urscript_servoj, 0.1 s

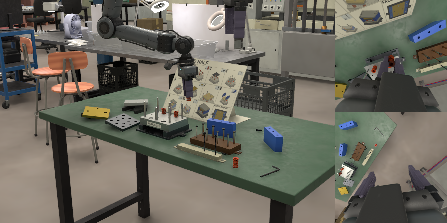R joints -10 110 -4 121 -67 10 124, 342 -472 478, 0 0 -100, 0 -100 0, 94. L joints -17 9 -32 104 12 -81 33, 288 97 157, 6 -3 -100, 21 -98 4, 19. Torso joints 766. Base. Camera 38 -1698 622, 9 95 -29, 100 -9 -2
servoj([-0.1717, 1.9196, -0.0742, 2.1063, -1.1776, 0.1695, 2.1572]) # right
rq_move(0) # right
servoj([-0.2899, 0.1570, -0.5557, 1.8093, 0.2173, -1.4144, 0.5688]) # left
rq_move(205) # left
set_torso([0.766])
set_base([0.000, 0.000, 0.0000])

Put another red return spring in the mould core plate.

servoj([-0.1719, 1.9198, -0.0741, 2.1069, -1.1775, 0.1684, 2.1579]) # right
servoj([-0.2939, 0.2765, -0.7451, 1.9238, 0.2499, -1.4443, 0.6086]) # left
rq_move(227) # left
